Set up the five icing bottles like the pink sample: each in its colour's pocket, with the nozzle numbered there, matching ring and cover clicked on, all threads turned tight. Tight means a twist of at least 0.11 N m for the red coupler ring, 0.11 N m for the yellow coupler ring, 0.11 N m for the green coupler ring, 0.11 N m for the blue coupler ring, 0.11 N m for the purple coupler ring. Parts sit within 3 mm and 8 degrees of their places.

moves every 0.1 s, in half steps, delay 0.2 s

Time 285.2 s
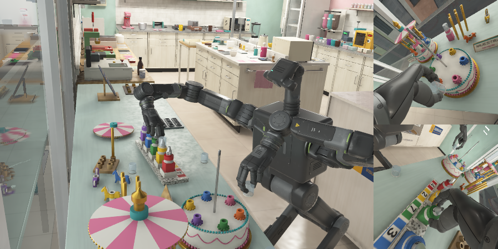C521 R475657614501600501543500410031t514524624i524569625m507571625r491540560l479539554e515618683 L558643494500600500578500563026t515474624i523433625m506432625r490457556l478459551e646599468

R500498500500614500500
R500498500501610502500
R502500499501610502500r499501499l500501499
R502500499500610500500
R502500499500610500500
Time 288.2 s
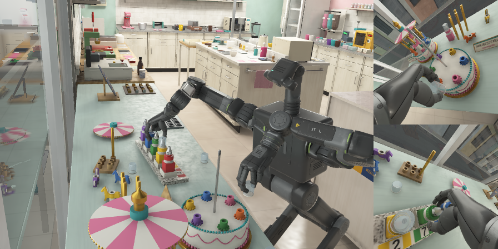C521 R475657614501600500402501522049t515515625i524578625m506578625r490541564l479539559e516613683 L559643494500600500578500563026t515474624i523433625m506432625r490457556l478459551e646599468

R501498502498386501500
R500498500500388500500
R500496500498388501500
R502496499498390501500r500499501
R500498500498390501500
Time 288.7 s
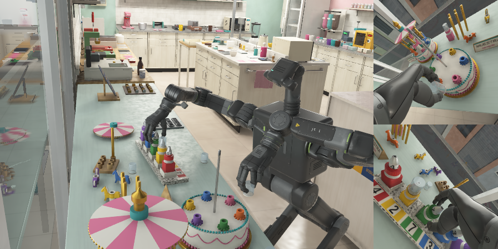C521 R475657614500600501427501431049t515515625i524578625m506578625r490541565l479539560e527629697 L559643494500600500578500563026t515474624i523433625m506432625r490457556l478459551e646599468

R500498497500388500500
R500498497500386500500e459454453
R502498496500382500500
R502496499498380501500
R503498497498378501500e440456412
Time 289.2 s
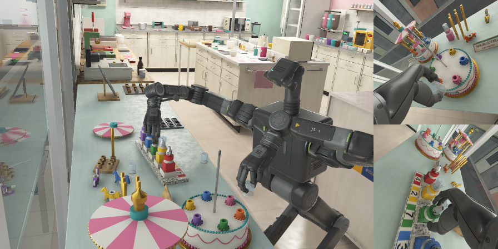C521 R475657615500600501514501401049t515515625i524578625m506578625r490540566l479539560e522624693 L558643494500600500578500563026t515474624i523433625m506432625r490457556l478459551e646599468

R503498497498378501500t500503500i500497500m500498500
R503498497500378500500t501506500r500500499e450468401
R503500497500390500500t500503500m500498500
R503498497500422500500t500505500i500495500m500495500
R503498500501462502500t500504500i500495500
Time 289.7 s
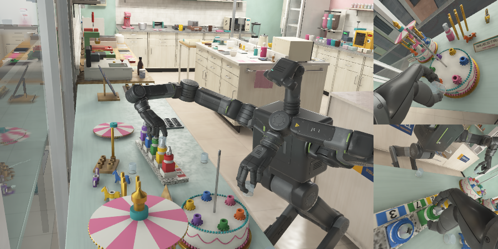C521 R475657614500600499592500461043t515518625i524576625m506576625r490540566l479539559e508614672 L558643494500600500578500563026t515474624i523433625m506432625r490457556l478459551e646599468

R503496503501488502500t500504500i500495500m500495500
Rt500505500i500495500m500495500
Rt500500499i500499500m500495500
Rt500506498i499498499m500499499
Rt501514497i499495499m500496498r500501498l500501498
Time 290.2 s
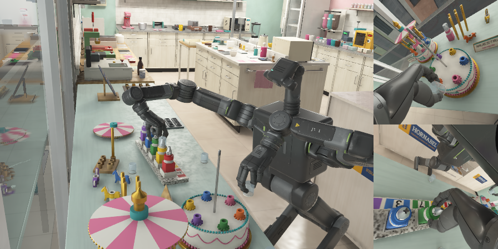C521 R475657614500600500599500486034t515521625i524570626m506571625r490540566l479539559e505613664 L559643494500600500578500563026t515474624i523433625m506432625r490457556l478459551e646599468

R503500500500528500500t502520495i499491498m500493497r500500497l501500497e511494520
R503500500500572500500r500500497l501500497
R503498503500606500500i499490498m499491498r500500497l501501498
R503498503500620500500t502518496r500500497l500500498
R503498503500620500500m500491497r500500497l500500498e556532596
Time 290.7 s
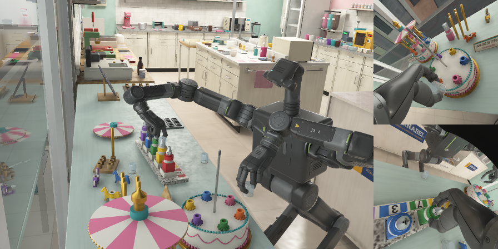C521 R475657614500600500590500457032t515524624i524570625m507571625r490540563l479539556e507613668 L558644494500600500578500563026t515474624i523433625m506432625r490457556l478459551e646599468

R501498502500620500500
R501500502500618500500m500491497r500501497l500501498
R501500502500618500500
R501498502501616502500
R501500502501614502500r499501498l500501498
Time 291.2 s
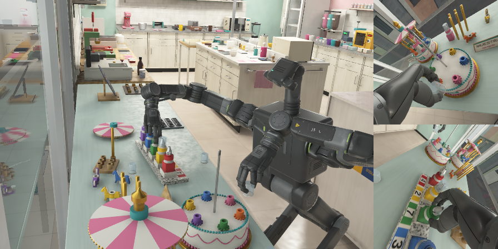C521 R475658614501600500511500401031t514524624i524570625m506571625r491540558l479540553e520621690 L559643494500600500578500563026t515474624i523433625m506432625r490457556l478459551e646599468

R503500500500610503500
R503500500500610503500
R503500500500610500500t503518496r500502499
R500500500502610499500
R500500500502614499500e461446459
